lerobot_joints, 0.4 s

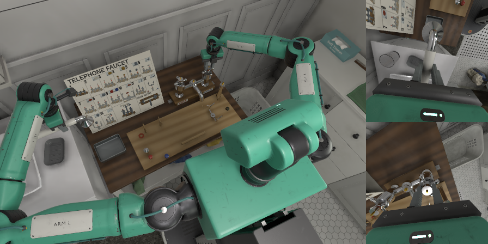R joints 94 33 -111 75 -82 73 48, 706 -242 182, 1 -1 -100, -14 -99 1, 26. L joints 104 79 -95 105 -85 98 -57, 506 499 342, 0 0 -100, -99 -13 0, 23. Torso joints 737. Base. Camera -6 270 1141, 41 -23 -88, -38 -92 7
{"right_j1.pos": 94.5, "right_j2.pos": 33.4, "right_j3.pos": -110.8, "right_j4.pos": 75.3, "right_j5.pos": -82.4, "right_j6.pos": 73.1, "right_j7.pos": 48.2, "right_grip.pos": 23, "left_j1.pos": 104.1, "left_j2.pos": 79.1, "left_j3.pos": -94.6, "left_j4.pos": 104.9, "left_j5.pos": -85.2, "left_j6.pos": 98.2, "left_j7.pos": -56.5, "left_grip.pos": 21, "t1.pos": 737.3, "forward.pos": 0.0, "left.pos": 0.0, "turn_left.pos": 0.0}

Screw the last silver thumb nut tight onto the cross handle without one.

{"right_j1.pos": 95.0, "right_j2.pos": 33.1, "right_j3.pos": -112.4, "right_j4.pos": 74.9, "right_j5.pos": -80.1, "right_j6.pos": 72.3, "right_j7.pos": 101.5, "right_grip.pos": 0, "left_j1.pos": 104.0, "left_j2.pos": 79.2, "left_j3.pos": -94.6, "left_j4.pos": 105.0, "left_j5.pos": -85.2, "left_j6.pos": 98.0, "left_j7.pos": -56.6, "left_grip.pos": 0, "t1.pos": 739.7, "forward.pos": -0.1, "left.pos": 0.0, "turn_left.pos": 0.0}
